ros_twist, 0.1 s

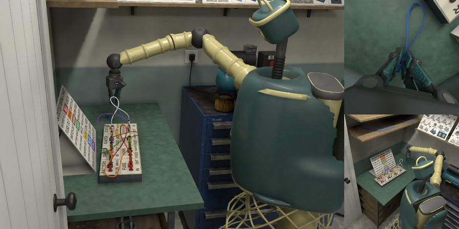R 854 -378 115, 6 -5 -100, 74 67 1, 11. Base. Camera 212 1372 813, 16 -91 -38, -98 -19 4

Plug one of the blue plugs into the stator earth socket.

twist: {linear: {x: 0.066, y: 0.201, z: 0.105}, angular: {x: 0.67, y: 0.54, z: -0.46}}
gripper: {position: 0.007}
cmd_vel: {linear: {x: 0.000, y: 0.000}, angular: {z: 0.00}}
